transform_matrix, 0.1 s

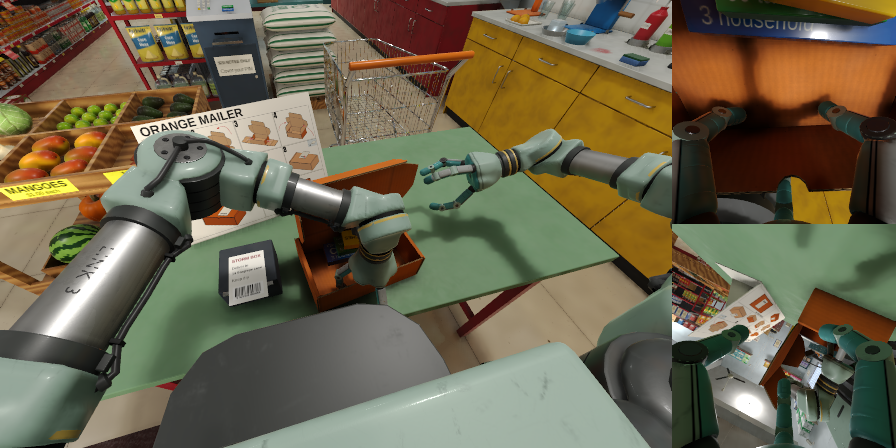R 486 -363 137, 23 89 -40, -97 25 -1, 88, tips 0 -52 146, 46 26 147, -45 26 146. L 317 -154 17, -3 0 -100, 56 -83 -2, 89, tips 0 51 146, 41 -33 145, -47 -27 147. Base. Camera 95 -22 548, 62 -16 -77, -25 -97 0
right matrix: -0.095 -0.969 0.228 0.486 -0.391 0.247 0.886 -0.363 -0.915 -0.005 -0.402 0.137; gripper: 0.088; thumb: 0.000 -0.052 0.146; index: 0.046 0.026 0.147; middle: -0.045 0.026 0.146
left matrix: 0.829 0.558 -0.027 0.317 0.558 -0.830 0.000 -0.154 -0.022 -0.015 -1.000 0.017; gripper: 0.089; thumb: 0.000 0.051 0.146; index: 0.041 -0.033 0.145; middle: -0.047 -0.027 0.147
base: 0.000 0.000 0.000

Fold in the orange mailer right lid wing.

right matrix: -0.097 -0.969 0.228 0.488 -0.391 0.247 0.886 -0.363 -0.915 -0.003 -0.403 0.136; middle: -0.044 0.026 0.146
left matrix: 0.870 0.491 -0.047 0.346 0.491 -0.871 0.000 -0.152 -0.041 -0.023 -0.999 0.007; gripper: 0.092; thumb: 0.000 0.054 0.147; index: 0.047 -0.025 0.148
